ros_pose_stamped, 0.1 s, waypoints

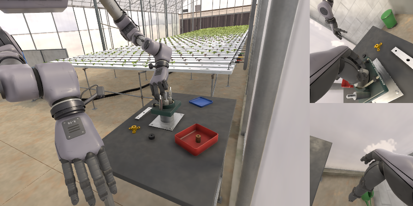R 623 -6 134, 0 0 -100, 100 0 0, 96, tips 15 -12 123, 26 105 124, 5 106 125, -16 106 122, -40 102 103. L 340 367 115, 22 8 -97, -46 89 -3, 11, tips 14 -34 124, 21 -59 125, 5 -60 125, -12 -43 55, -28 -40 50. Camera 928 -34 412, -77 48 -41, 56 83 -8
right_pose: {position: {x: 0.6229, y: -0.0056, z: 0.1337}, orientation: {x: 0.707, y: 0.707, z: 0.000, w: 0.000}}
right_gripper: {position: 0.0960}
right_thumb: {thumb_x: 0.0150, thumb_y: -0.0120, thumb_z: 0.1231}
right_index: {index_x: 0.0259, index_y: 0.1054, index_z: 0.1244}
right_middle: {middle_x: 0.0050, middle_y: 0.1063, middle_z: 0.1253}
right_ring: {ring_x: -0.0161, ring_y: 0.1062, ring_z: 0.1217}
right_little: {little_x: -0.0397, little_y: 0.1020, little_z: 0.1032}
left_pose: {position: {x: 0.3398, y: 0.3673, z: 0.1152}, orientation: {x: -0.237, y: 0.964, z: 0.013, w: 0.116}}
left_gripper: {position: 0.0107}
left_thumb: {thumb_x: 0.0145, thumb_y: -0.0339, thumb_z: 0.1237}
left_index: {index_x: 0.0215, index_y: -0.0588, index_z: 0.1248}
left_middle: {middle_x: 0.0050, middle_y: -0.0605, middle_z: 0.1249}
left_ring: {ring_x: -0.0118, ring_y: -0.0430, ring_z: 0.0552}
left_little: {little_x: -0.0277, little_y: -0.0400, little_z: 0.0504}

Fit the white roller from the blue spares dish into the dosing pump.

right_pose: {position: {x: 0.6227, y: -0.0056, z: 0.1336}, orientation: {x: 0.711, y: 0.703, z: 0.000, w: 0.000}}
left_pose: {position: {x: 0.3390, y: 0.3674, z: 0.1155}, orientation: {x: -0.238, y: 0.964, z: 0.013, w: 0.116}}
left_gripper: {position: 0.0000}
left_thumb: {thumb_x: 0.0159, thumb_y: -0.0414, thumb_z: 0.1217}
left_index: {index_x: 0.0215, index_y: -0.0557, index_z: 0.1243}
left_middle: {middle_x: 0.0050, middle_y: -0.0561, middle_z: 0.1230}
left_ring: {ring_x: -0.0117, ring_y: -0.0430, ring_z: 0.0552}
left_little: {little_x: -0.0273, little_y: -0.0392, little_z: 0.0512}
